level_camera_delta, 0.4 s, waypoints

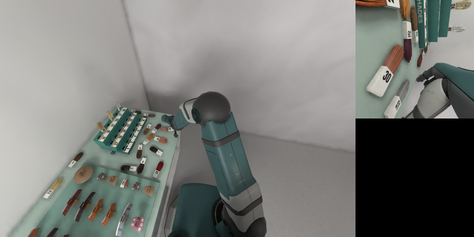R -56 682 568, 25 70 67, -93 0 36, 72, tips 15 -13 123, 15 105 124, 7 44 74. Base. Head 13 50. Camera 715, 0 77 64, 100 0 0

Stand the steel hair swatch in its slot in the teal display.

R501494500500500500499t500501500i500500500m500500500 B501500500 E503501
